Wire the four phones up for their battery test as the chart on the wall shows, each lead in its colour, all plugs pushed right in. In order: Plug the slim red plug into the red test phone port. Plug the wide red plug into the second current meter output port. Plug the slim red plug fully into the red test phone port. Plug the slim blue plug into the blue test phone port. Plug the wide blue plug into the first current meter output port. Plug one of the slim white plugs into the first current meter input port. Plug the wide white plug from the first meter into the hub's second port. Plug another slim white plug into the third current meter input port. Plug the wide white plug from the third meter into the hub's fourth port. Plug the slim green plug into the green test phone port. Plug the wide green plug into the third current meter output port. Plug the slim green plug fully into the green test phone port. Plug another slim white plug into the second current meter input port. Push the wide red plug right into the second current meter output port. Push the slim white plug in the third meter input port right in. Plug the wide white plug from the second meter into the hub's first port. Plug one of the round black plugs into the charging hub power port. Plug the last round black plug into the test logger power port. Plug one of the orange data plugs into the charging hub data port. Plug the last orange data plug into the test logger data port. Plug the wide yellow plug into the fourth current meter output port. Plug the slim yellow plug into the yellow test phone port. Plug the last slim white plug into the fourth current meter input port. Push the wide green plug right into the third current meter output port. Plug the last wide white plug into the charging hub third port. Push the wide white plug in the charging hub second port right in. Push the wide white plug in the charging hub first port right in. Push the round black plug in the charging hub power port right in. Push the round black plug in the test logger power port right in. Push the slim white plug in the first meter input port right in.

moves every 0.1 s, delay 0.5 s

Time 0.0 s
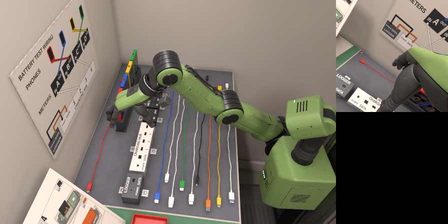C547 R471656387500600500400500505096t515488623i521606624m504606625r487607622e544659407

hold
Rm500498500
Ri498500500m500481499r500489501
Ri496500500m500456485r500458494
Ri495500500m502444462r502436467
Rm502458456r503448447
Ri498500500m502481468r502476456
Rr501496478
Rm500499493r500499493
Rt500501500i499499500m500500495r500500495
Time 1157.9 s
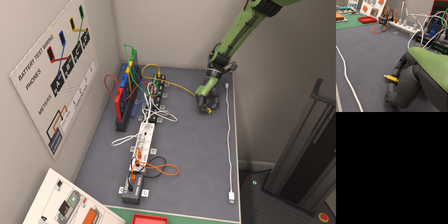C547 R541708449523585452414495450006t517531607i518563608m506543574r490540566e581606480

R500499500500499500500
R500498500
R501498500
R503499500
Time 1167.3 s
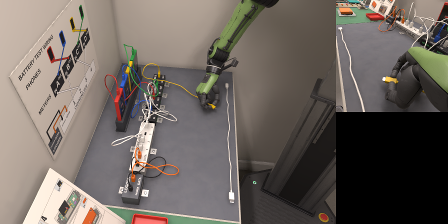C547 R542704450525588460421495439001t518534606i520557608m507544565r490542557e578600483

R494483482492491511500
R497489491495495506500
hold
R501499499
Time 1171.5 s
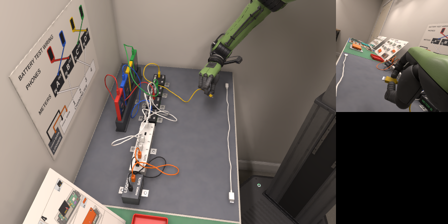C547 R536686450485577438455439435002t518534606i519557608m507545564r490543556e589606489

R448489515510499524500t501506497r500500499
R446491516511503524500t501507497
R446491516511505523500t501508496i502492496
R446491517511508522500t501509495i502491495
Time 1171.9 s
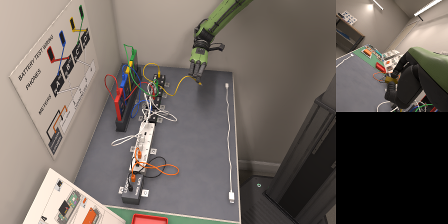C547 R523674454477578442492439421002t518534606i519557608m507545564r490543556e575595493

R446491519511510521500
R447491521511512520500t501510495i501490495
R450491520510513519500
R465494514509509515500
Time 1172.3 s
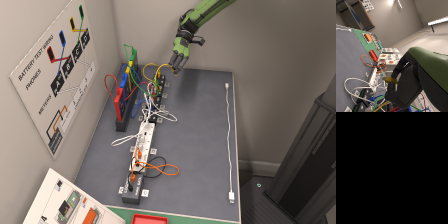C547 R500668462451574454512453412002t518534606i518557608m507545563r490543556e566593490

R481498508507504509500
R493500503504502504500t501509496i502492496
Rt500506497i501494497
Rt500504498i501495498
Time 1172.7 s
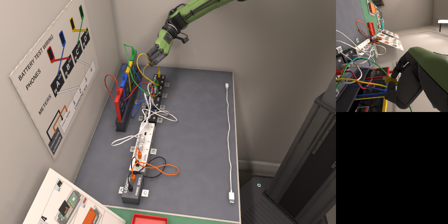C547 R476663471425561474510472405002t518534606i518557608m507545563r490543555e560595486

Rr500500501
Rm500500501
hold
R497500500500501501500
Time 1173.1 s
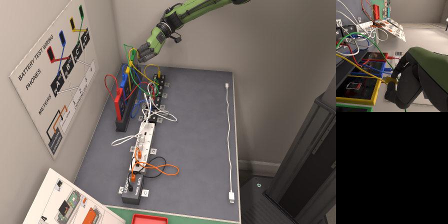C547 R468662474417553484507481402002t518534606i519557608m507545563r490543555e558597484

R491500500501504501500
R485501499501507501500
R482502498502508502500
R483503498502508502500
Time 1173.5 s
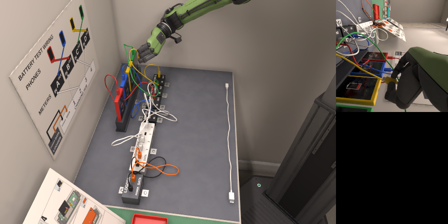C547 R468662474417553484507481402002t518534606i519557609m507545563r490543556e558597484

R485503499502508502500
R488504500502507502500
R493504500501505502500
R496502500
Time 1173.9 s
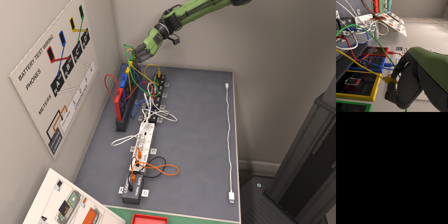C547 R464662474415552490500482402002t518534606i519557609m507545564r490543556e557598483

hold
R500500500501500500500
hold
R500500499500500500500
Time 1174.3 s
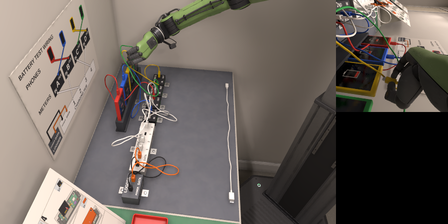C547 R458664474413549501490485402002t518534606i519557609m507545564r490543556e556600481

R500500499502499500500
R501501499506498501500
R502501499507498502500
R501501499
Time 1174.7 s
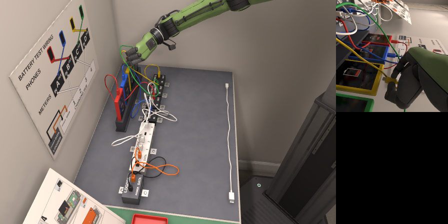C547 R457664474413549502489485402002t518534606i519557609m507545564r490543556e556601480

hold
R500501499
hold
R500501500
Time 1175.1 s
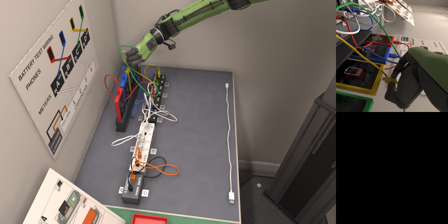C547 R457664474412548503491491401002t518534606i519557609m507545564r490543556e557600481

R500501500
R501502500
hold
R500501500501500500500t501505498i501494497
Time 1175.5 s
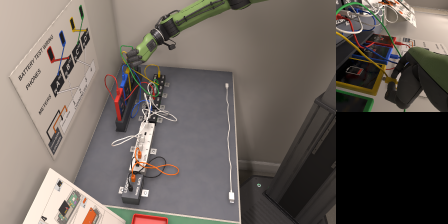C547 R457665474412547504491492401002t518534606i519557609m507545564r490543556e557600481

Rt501506497i501493496
R500502500t501507497i502492496m500500499
Rt501508496i502491495
Rt501509496
